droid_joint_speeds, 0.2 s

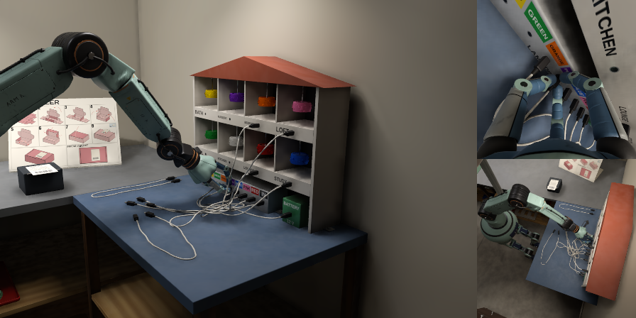R joints -9 43 88 40 -14 27, 716 79 43, 77 -2 -64, 29 -88 38, 10, tips 0 -9 146, 13 7 147, -13 10 147. Torso joints 208. Base. Camera -17 -975 454, 58 78 -24, 80 -59 1

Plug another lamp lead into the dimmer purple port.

[-0.06, 0.03, -0.06, 0.60, -0.09, -0.45, 1.00, 0.000, 0.000, 0.000, 0.000, 0.000, 0.000, 0.000, 0.000, 0.000, 0.000, 0.000, 0.000, 0.00]
